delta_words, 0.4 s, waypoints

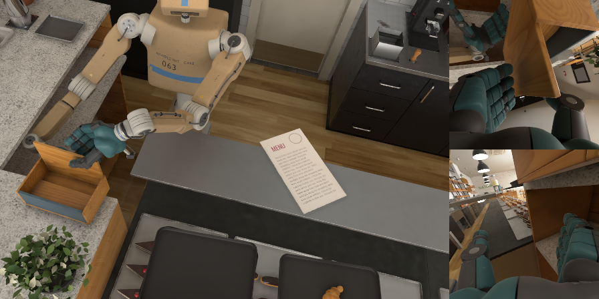R -482 1403 771, 84 7 -54, -54 21 -81, 156, tips 0 -96 181, 43 93 184, 14 93 184, -14 93 184, -43 93 184. L -407 1110 697, -83 52 -19, 9 -22 -97, 45, tips 0 37 180, 43 -33 184, 14 -33 184, -14 -33 184, -43 -33 184. Camera 2516, 8 83 56, 100 -9 0

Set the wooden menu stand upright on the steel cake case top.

R left 1 L left 15 down 24 tipnear 3 cw 2 tipright 9 close 4t500497499i500502500m500502500r500502500l500502500
